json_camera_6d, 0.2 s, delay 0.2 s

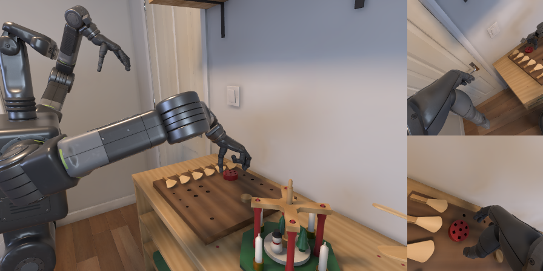R 110 120 893, 4 96 26, 98 -9 18, 73, tips 15 2 124, 23 91 125, 7 90 125, -10 40 66, -21 39 60. L -377 -283 1007, 4 96 27, -86 17 -49, 96, tips 15 12 123, 21 -106 124, 4 -106 125, -13 -107 122, -28 -104 102. Base. Camera 437, -4 -96 -27
{"right": {"position": [0.110, 0.120, 0.893], "rotation": [-0.201, -0.251, 0.947, 0.979, -0.091, 0.183], "gripper": 0.073, "thumb": [0.015, 0.002, 0.124], "index": [0.023, 0.091, 0.125], "middle": [0.007, 0.090, 0.125], "ring": [-0.010, 0.040, 0.066], "little": [-0.021, 0.039, 0.060]}, "left": {"position": [-0.377, -0.283, 1.007], "rotation": [0.516, 0.208, -0.831, -0.855, 0.173, -0.488], "gripper": 0.096, "thumb": [0.015, 0.012, 0.123], "index": [0.021, -0.106, 0.124], "middle": [0.004, -0.106, 0.125], "ring": [-0.013, -0.107, 0.122], "little": [-0.028, -0.104, 0.102]}, "base": [0.000, 0.000, 0.000]}

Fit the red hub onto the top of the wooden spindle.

{"right": {"position": [0.104, 0.125, 0.921], "rotation": [-0.201, -0.254, 0.946, 0.979, -0.095, 0.182], "gripper": 0.074, "thumb": [0.015, 0.002, 0.124], "index": [0.023, 0.092, 0.125], "middle": [0.007, 0.090, 0.125], "ring": [-0.010, 0.040, 0.066], "little": [-0.021, 0.039, 0.060]}, "left": {"position": [-0.378, -0.283, 1.007], "rotation": [0.516, 0.208, -0.831, -0.855, 0.173, -0.488], "gripper": 0.096, "thumb": [0.015, 0.012, 0.123], "index": [0.021, -0.106, 0.124], "middle": [0.004, -0.106, 0.125], "ring": [-0.013, -0.107, 0.122], "little": [-0.028, -0.104, 0.102]}, "base": [0.000, 0.000, 0.000]}
